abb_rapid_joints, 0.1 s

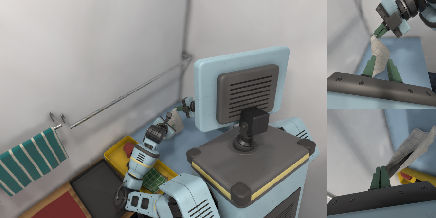R joints 54 14 -26 115 24 -80 -63, 579 -84 246, 73 41 -55, -60 -1 -80, 2. L joints 60 27 -39 124 50 -69 -18, 490 20 262, 48 -71 -51, -87 -32 -38, 32. Torso joints 456. Base. Camera -122 456 1099, 60 -39 -70, -52 -85 2
T_ROB_R: MoveAbsJ [54.2,13.7,-26.2,115.4,24.4,-80.3,-63.0], vmax, fine, tool0;
T_ROB_R: g_MoveTo 1.8;
T_ROB_L: MoveAbsJ [60.1,26.9,-38.9,123.7,49.6,-69.0,-18.4], vmax, fine, tool0;
T_ROB_L: g_MoveTo 31.9;
Set_torso [455.5];
Set_base [0.0,0.0,0.0];

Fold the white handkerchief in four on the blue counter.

T_ROB_R: MoveAbsJ [58.2,14.2,-27.8,114.8,25.7,-83.2,-65.4], vmax, fine, tool0;
T_ROB_R: g_MoveTo 2.9;
T_ROB_L: MoveAbsJ [55.1,25.3,-38.5,127.0,40.1,-67.8,-11.0], vmax, fine, tool0;
Set_base [0.1,0.1,0.0];
